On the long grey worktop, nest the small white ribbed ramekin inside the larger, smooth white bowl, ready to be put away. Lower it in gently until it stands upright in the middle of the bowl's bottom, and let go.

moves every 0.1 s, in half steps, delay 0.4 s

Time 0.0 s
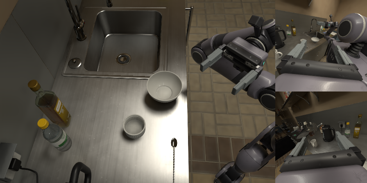C558 R542626331422506438438507578094e554679399 L603629242452507588588498548094e657690178

hold
R484504501503502496500
R457512501510504490500
R431526500516506480500
R415538502520508475489
R406550502523508473500
R404560502525510472488
R410570503525510472500
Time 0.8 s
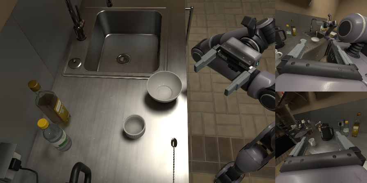C558 R534629332421516440441507580094e554679399 L603629242452507588588498548094e657690178

R418578502525510472489
R429584500525510472500
R435592499525510472488
R445600499523510471500
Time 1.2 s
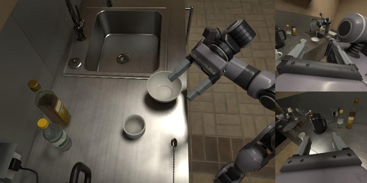C558 R514641333424542451447505585071e554678399 L603629242452507588588498548094e657690178

R453604500523510471492
R462606500523508473500
R468610497518508477500
R474604496513506484500
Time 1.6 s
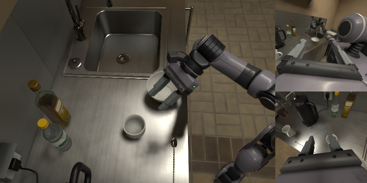C558 R500660333433566465454501589048e554676399 L603629242452507588588498548094e657690178

R481594495508502491500
R487578496503500496500e509514506
R491560494
R494536497
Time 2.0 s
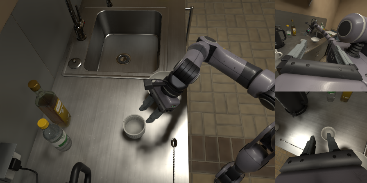C558 R492683332444580479459496591040e553675399 L603629242452507588588498548094e657690178

R498516498
R500502500
hold
hold
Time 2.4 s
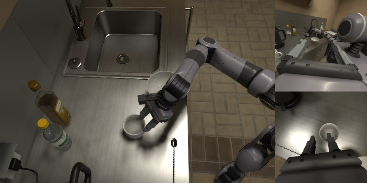C558 R490696331446581480459495591040e555678400 L603629242452507588588498548094e657690178

R495510495
R488526490
R484540489
R482546489
R481544491
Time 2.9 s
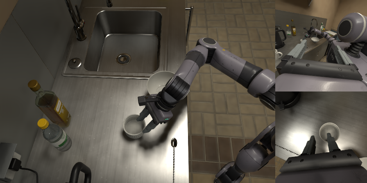C558 R489697331445581479459496591040e555678400 L603629242452507588588498548094e657690178

R485540493
R489530496
R490524496
R494516497
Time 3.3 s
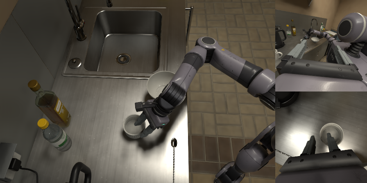C558 R486705329445581480459495591040e554675399 L603629242452507588588498548094e657690178

hold
hold
R500498500500500500460
hold
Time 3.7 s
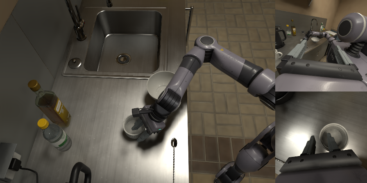C558 R483712328445581480459495591040e553674399 L603629242452507588588498548094e657690178

hold
hold
hold
hold
hold
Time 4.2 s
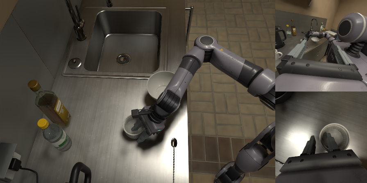C558 R483712328445581480459495591022e553674399 L603629242452507588588498548094e657690178

hold
R500476502
R503450507500502500500
R511424516500506500500
R523416530500512500500
R538422549502518500500
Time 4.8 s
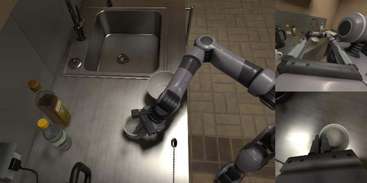C558 R483712328446582480459495591010e553674399 L603629242452507588588498548094e657690178

R552438566502524500500
R560458577500526500500e528556513
R563474584500524500500
R566488586502524498500
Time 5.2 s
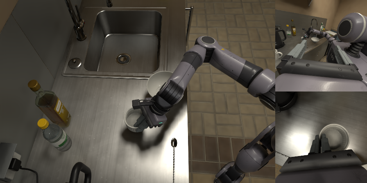C558 R487696333445581483465496594010e555677400 L603629242452507588588498548094e657690178

R565496582502524498500e542550513
R560504577502524500500e553534521
R553510568502520498500e558526526
R542512554502514498500e551520521
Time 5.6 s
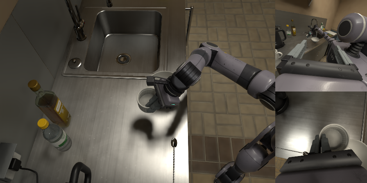C558 R500688349442581492482496598010e561691402 L603629242452507588588498548094e657690178

R532514538e548516518
R517510521e531508511
hold
hold
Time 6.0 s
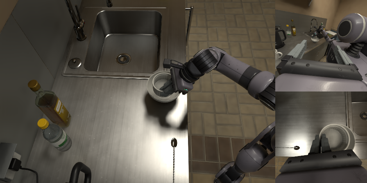C558 R513690364443582502497496600010e573698406 L603629242452507588588498548094e657690178

hold
R490516500e513498506
R479532503e526496513
R477538502e526500513
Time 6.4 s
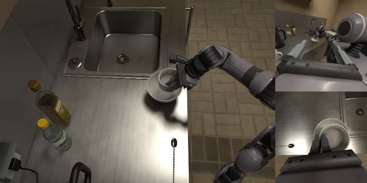C558 R516691368443582503498495600010e577699407 L603629242452507588588498548094e657690178

R482538501e523508508
R488536500
R494534501
R498530500
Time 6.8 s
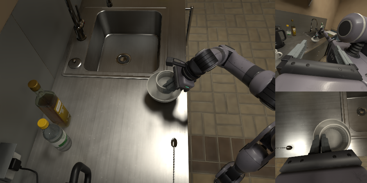C558 R512697368443582503498495600010e581698408 L603629242452507588588498548094e657690178

R502526500
R502522500
R500518500
R500514498
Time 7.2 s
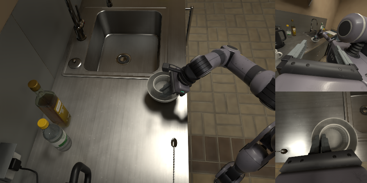C558 R510705368443582503499495600010e584700409 L603629242452507588588498548094e657690178

R500510498498498500500e507514495
Re503514494
hold
hold
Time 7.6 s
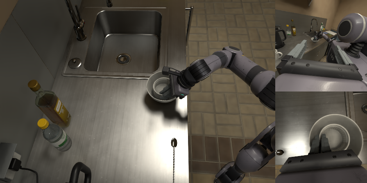C558 R510708368442582504499495600010e587702409 L604629242452507588588498548094e657690178

R498508498
R498510498498500498510
R498510498498500498507
hold
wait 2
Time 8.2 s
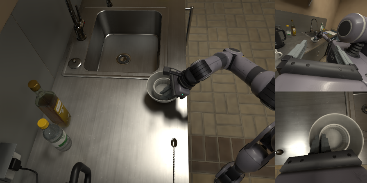C558 R510708369442581503498495600010e587703408 L604629242452507588588498548094e657690178

hold
R500500500
R500488500
R500472500
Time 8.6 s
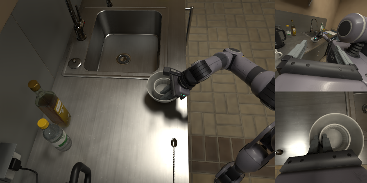C558 R510709368442581503499496600017e588704408 L603629242452507588588498548094e657690178

R502452500
R506438501500500500532
R520424501e470460509
R538420502500500500540e476456510
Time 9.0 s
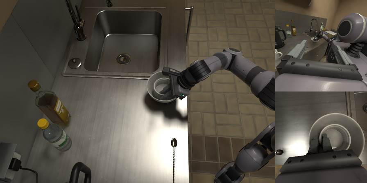C558 R510708368443582502498496600017e586703408 L603629242452507588588498548094e657690178

R554426503502500498540e484460509
R560436502500502498540e498458514
R556452504500502500514e515454519
R546466502e525460520
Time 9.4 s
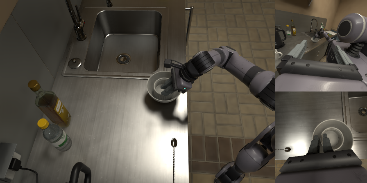C558 R513693368442582502498496600017e580696409 L603629242452507588588498548094e657690178

R526482500e514474511
hold
hold
hold
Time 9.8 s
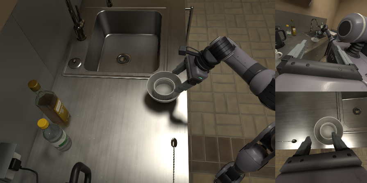C558 R526681368442582502498496600070e581687412 L603629242452507588588498548094e657690178

hold
hold
hold
hold
